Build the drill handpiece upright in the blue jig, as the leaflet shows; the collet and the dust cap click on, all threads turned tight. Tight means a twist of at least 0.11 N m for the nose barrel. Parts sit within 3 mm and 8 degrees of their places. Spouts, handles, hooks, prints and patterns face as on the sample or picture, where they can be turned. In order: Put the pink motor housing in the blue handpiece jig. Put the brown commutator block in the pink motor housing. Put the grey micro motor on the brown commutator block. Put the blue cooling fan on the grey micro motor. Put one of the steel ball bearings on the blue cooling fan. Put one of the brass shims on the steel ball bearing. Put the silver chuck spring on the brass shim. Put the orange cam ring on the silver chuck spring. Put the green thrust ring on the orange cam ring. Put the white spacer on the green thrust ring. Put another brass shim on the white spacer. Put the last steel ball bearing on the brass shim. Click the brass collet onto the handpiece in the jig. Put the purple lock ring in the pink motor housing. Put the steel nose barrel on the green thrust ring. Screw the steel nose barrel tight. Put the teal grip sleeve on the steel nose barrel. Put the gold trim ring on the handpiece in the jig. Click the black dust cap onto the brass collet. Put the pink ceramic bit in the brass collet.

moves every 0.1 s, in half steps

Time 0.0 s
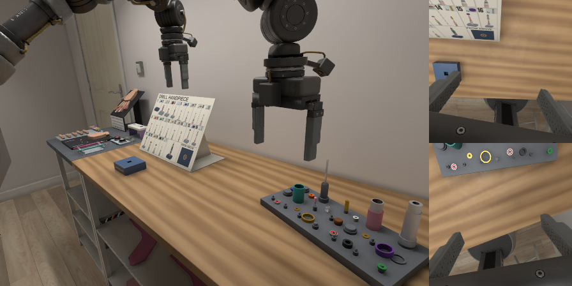C519 R526542357500600500556500417110e502459300 L464519455500600500556500417110e401447443

hold
R500496500 L500496500
R500488500e500488500 L500486500e500488500
R500474500e500474500 L500474500e500474500
R500460500e500460500 L498460500e500460502
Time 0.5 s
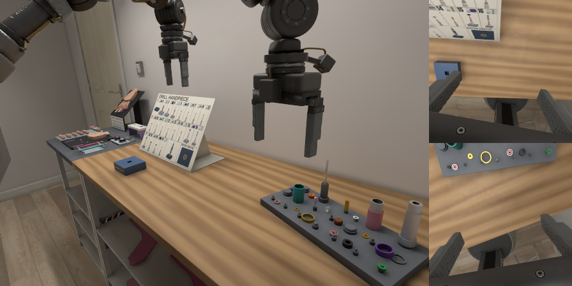C519 R527539357500600500556500417110e502457301 L465517455500600500556500417110e401444443

R498450500e498454500 L498450500e500454498
R498442500e498448500 L500442500e500450494
R500444500e498448500 L500444500e500448494
R500450500e500452500 L500452498e500452498
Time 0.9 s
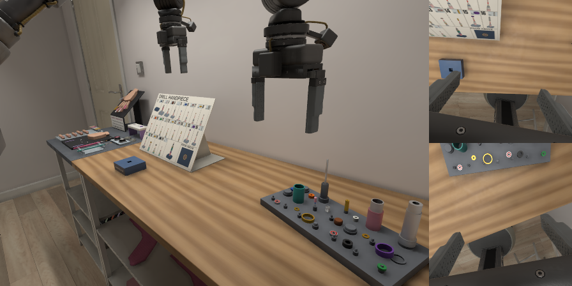C519 R526529357500600500556500417110e502447301 L464506455500600500556500417110e401435442

R500454500e500454500 L500454498e500454500
R500456500e500456500 L500456500e500456500
R500458500e500456500 L500458502e500456502
R500454500e500454500 L500454500e500454500
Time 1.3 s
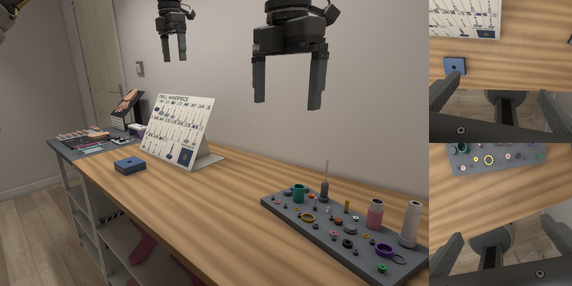C519 R527520357500600500556500417110e502438301 L464497455500600500556500417110e401425442

R498452500e500454500 L498454500e500454500
R500454500e500454500 L498454500e500454500
R500454500e500454500 L498456500e500456502
R500456500e500456500 L500456500e500456502
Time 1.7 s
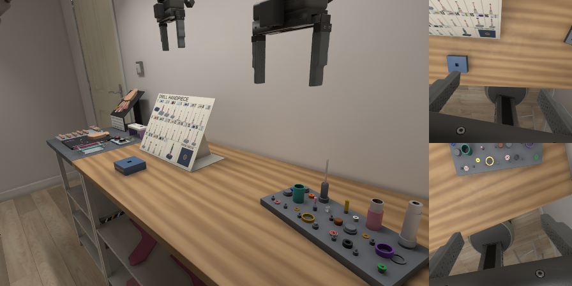C519 R527511357500600500556500417110e502429301 L464488455500600500556500417110e401416442

R500456500e500456498 L500456500e500456500
R500458498e500458498 L500456500e500456500
R500462498e502458498 L500462498e500458504
R498472500e504466500 L500472498e500464508
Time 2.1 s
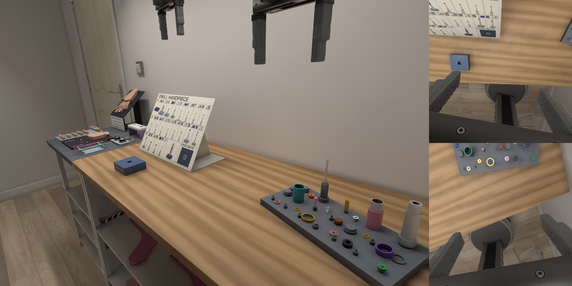C519 R527502357500600500556500417110e502420300 L464480455500600500556500417110e401408442

R498486500 L500486500e500480506
hold
hold
hold
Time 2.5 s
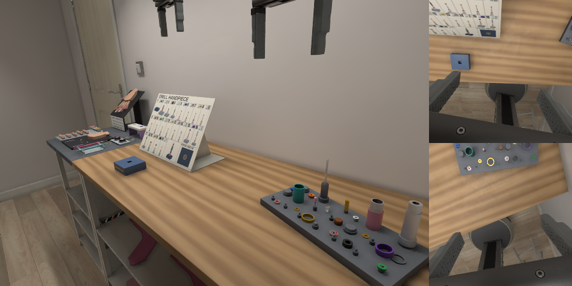C519 R526501357500600500556500417110e502418300 L464478455500600500556500417110e401405443

R500498500
hold
B500500503
B501500513
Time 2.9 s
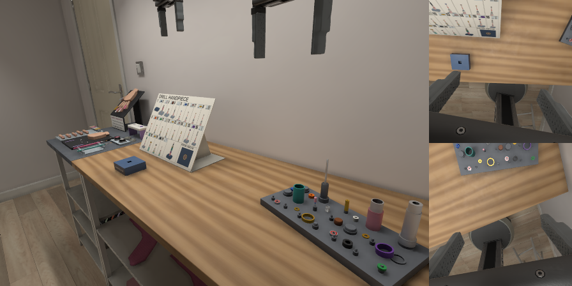C519 R526501357500600500556500417110e502418301 L464478455500600500556500417110e401405443

B503500530
L496500504 B506500547
R498498510 B507500560
L494502510 B508500567
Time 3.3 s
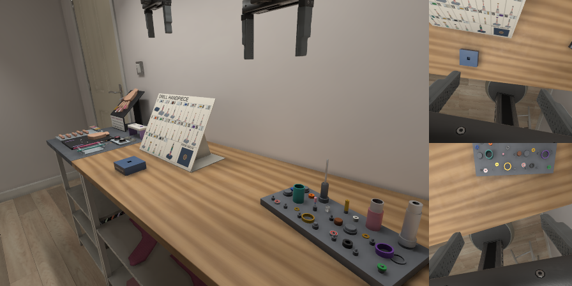C519 R524501372500600500564500423110e506418318 L453478464500600500564501423110e388405447

B508500570
B507500567
B506500560
B505500546
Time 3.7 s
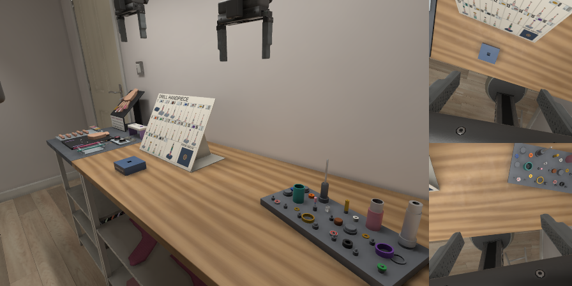C519 R513501408500600500579500438110e508418346 L423478482500600500579500438110e367405450

L502498496 B504500530
R502500496 B502500514
L506500496 B501500511
R504500494 L506498494 B500500522
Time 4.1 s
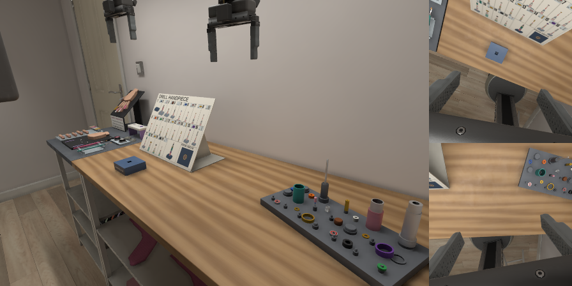C519 R509501417500600500582500443110e507418355 L414478485500600500583500443110e360405451

B500500539
R494498504 L492500504 B500500554
B500500565
B500500572
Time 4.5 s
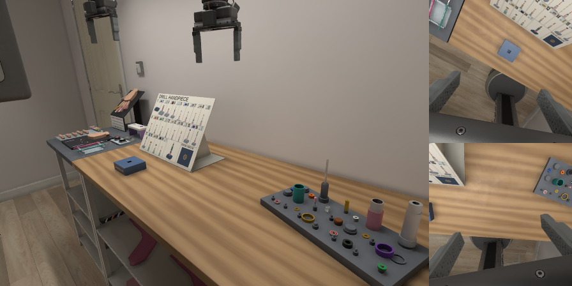C519 R496501434500600500590500456110e502418374 L393478489500600500590500456110e344405447

R496500502 L496500500 B500500573
L500496496 B500500569
B500500559
R504498496 B500500548
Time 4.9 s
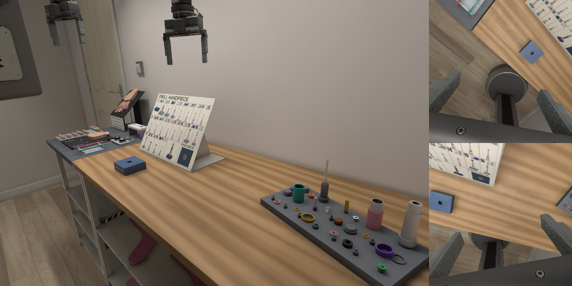C519 R472501457500600500597500474110e491418398 L360478489500600500597500474110e321405439

L504500498 B500500534
R504500498 B500500518
L506500500
R508500496 L508498498
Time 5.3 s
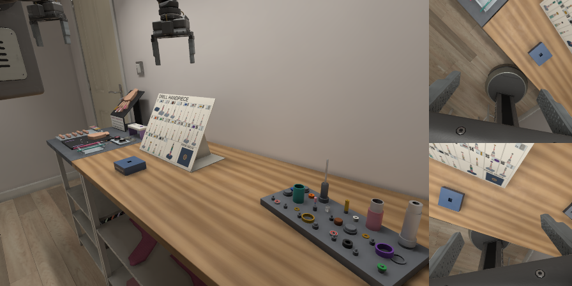C519 R463501463500600500598500481110e487418406 L350478488500600500598500481110e314405435

hold
hold
hold
hold
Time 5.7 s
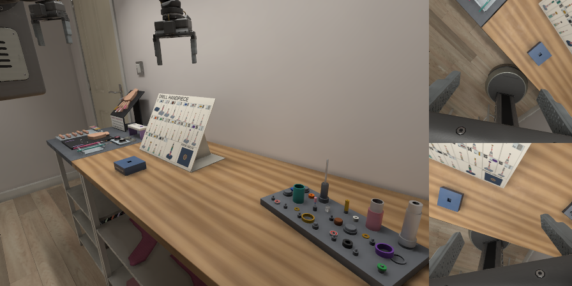C519 R465501462500600500598500481110e487418405 L351478488500600500598500481110e315405435

hold
R500500500
hold
hold
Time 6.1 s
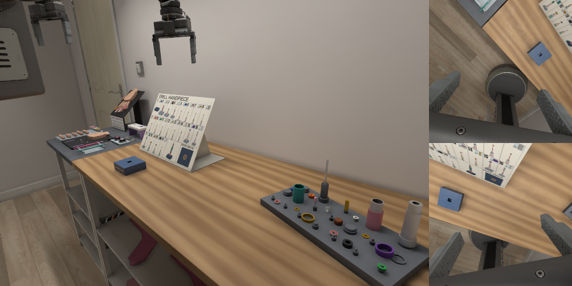C519 R465501462500600500598500481110e487418405 L351478488500600500598500481110e315405435

R506506492500502500500 L500506498502504500500
R515512483500504500500 L502514498504508498500
R533526467498508500500 L506530496508516498500
R550536452498512500500 L510542492514522497500
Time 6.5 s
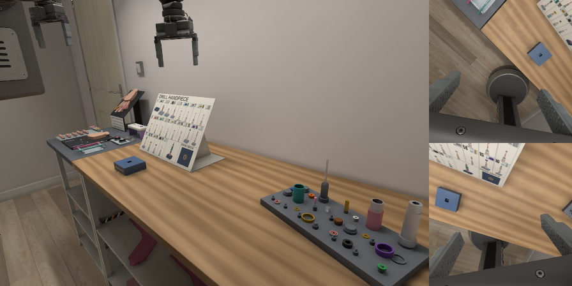C519 R467503459500600500598500478110e491419403 L351481488501600503597500475110e312406435

R564548438496516502500 L514554491516528495500
R571554431496516502500 L516558489518532493500
R575558427496518502500e574532447 L518562489518536491500
R573558429496518500500 L518562489520536489500
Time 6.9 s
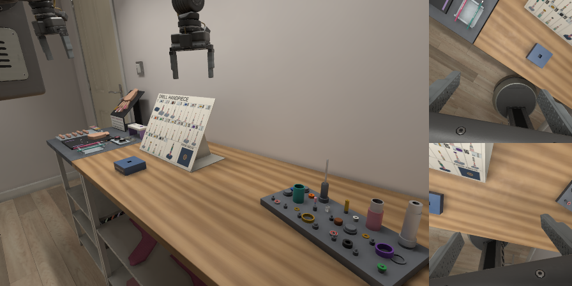C519 R481513446499600497595500468110e506426395 L354492486506599514590500456110e301411438

R573556427496518502500 L517564487518536489500e452530510
R573556429496518502500 L517562487517534487500e456532510
R575556429496518502500 L519562487517536487500
R575558429496518500500 L521562487517536487500
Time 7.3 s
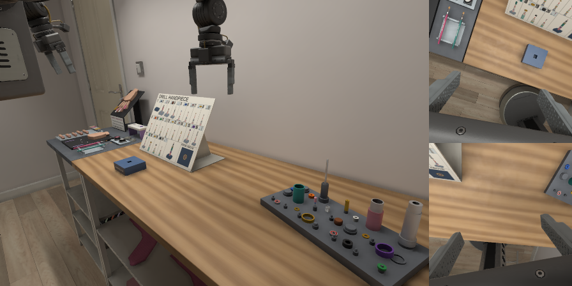C519 R495525432497600495590500456110e519434382 L358505483519595523576500435110e292418440

R573556429496518502500 L521562487515536485500
R571556429496518502500e553556428 L519562487513534482500
R573556429496518502500 L517564485513534482500
R573558427498518500500 L519562483513534482500
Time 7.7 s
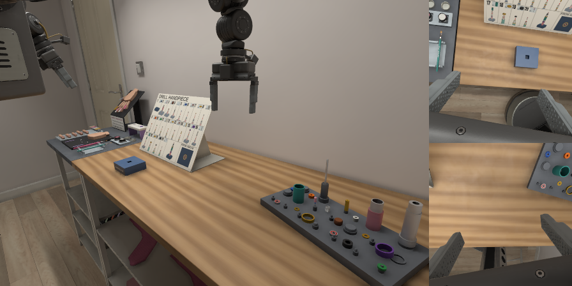C519 R510536418495600493583500445110e529444369 L362517480535590525558500419110e284429443

R573558427498518500500 L519562483511534482500e455580512
R573558427496518502500 L519562483511536480500e452588508
R573556431496518502500e525554429 L519562483509536480500
R573556431496518502500 L519562483507536480500
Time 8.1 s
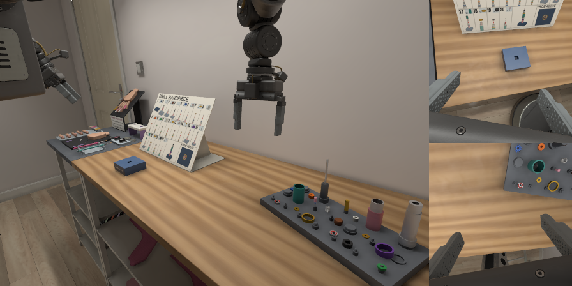C519 R524548403493599492576500435110e535454354 L366530477552583521537500407110e276445445

R571554433498518502500 L519560483507534480500
R566552436498516502500 L519562481505534478500
R552540448498514500500 L517558481505534478500
R540530461498510500500 L515554481503532480500
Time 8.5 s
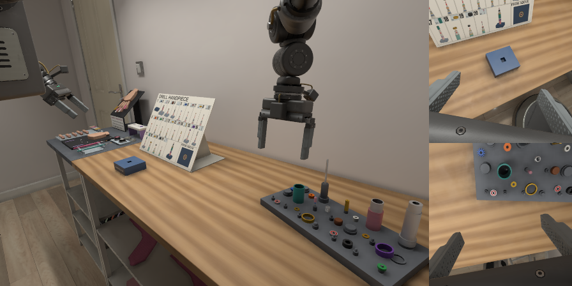C519 R537558391490599491568500427110e537461344 L370542473566574509514500401110e272459446

R523518477500506500500e503520480 L513544484503526484500
R515512485e503518484 L508534488500520488500
R506504494500502500500 L506520492500512492500
L504510496500506496500
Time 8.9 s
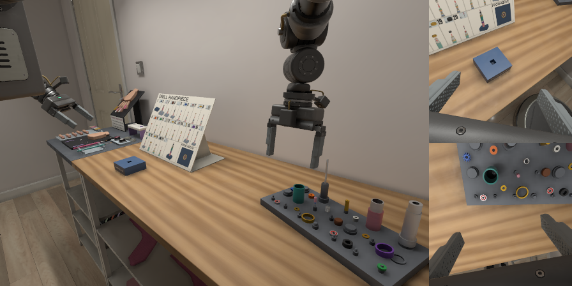C519 R540560387490599491566500425110e537464341 L372549471573568500499500400110e273467446

R500500500
hold
hold
R506500492500502500500
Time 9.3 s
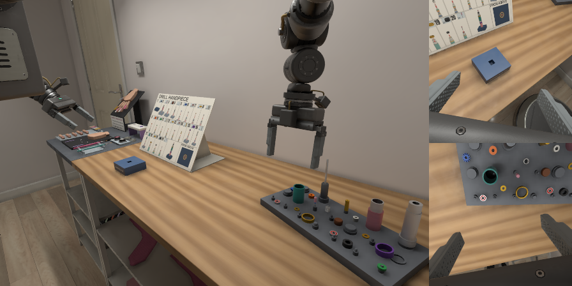C519 R540561387490599491566500425110e537464341 L372549471574568499499500400110e273468446

R515502481498504502500
R530506461496508504500
R544510446496512506500
R557514428496516506500
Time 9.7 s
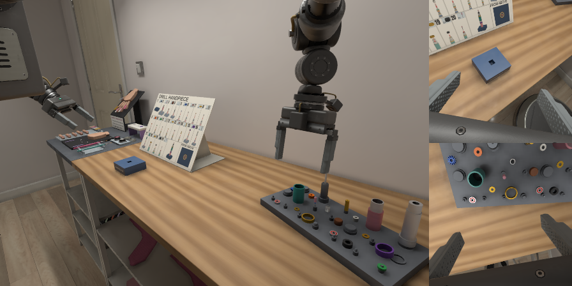C519 R545562381487599489562500422110e537465337 L372549471574568499499500400110e273468446

R565516418494518508500 L500500498
R567516417494518508500
R563514424494516508500
R550512440496512504500
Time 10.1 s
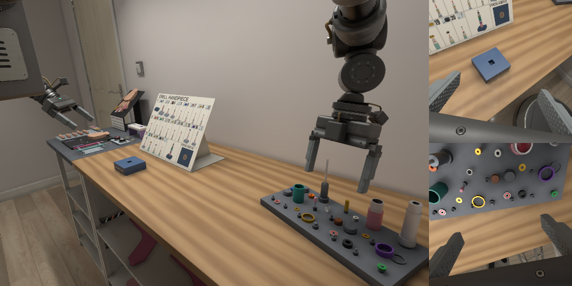C519 R557564367481597488553500415110e537468333 L372549470574568499499500400110e273468446

R536508457498508502500
R521504475498506502500
R513502484
hold
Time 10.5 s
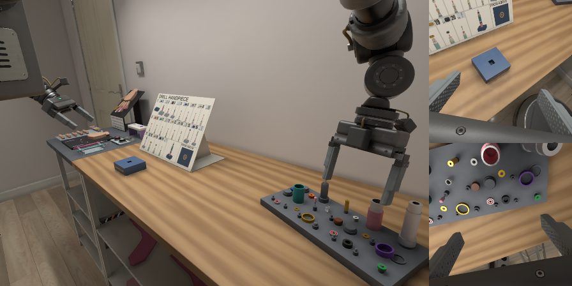C519 R563566359477597488548500412110e537468334 L372549470574568499499500400110e273468446

hold
hold
R500492498500498500500
R502484500500494500500
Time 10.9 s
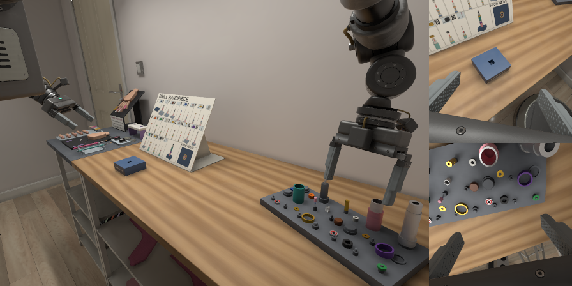C519 R564565358477597487549500413110e537468334 L372549471574568499499500400110e273468446

R508486502502486496500
R514494507502476494500
R518502507504468494500
R522506509504464494500
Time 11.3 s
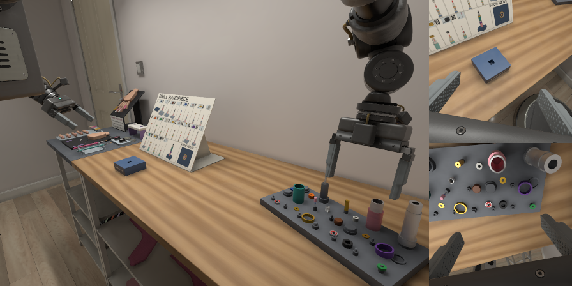C519 R567564359483598486563500422110e537468334 L372549471574568499499500400110e273468446

R522508509506464494500
R522510509506462494460
R522510509506462494460
R522508509506462494460
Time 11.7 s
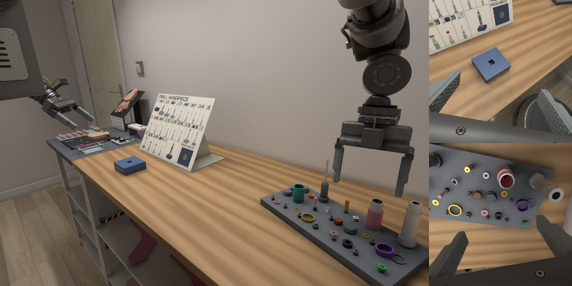C519 R571566361489599486579500439098e537468335 L372549471574568499499500400110e273468446

R522508509506464496460
R522508511508462496460
R520508511508462496466
R520508511508462496500
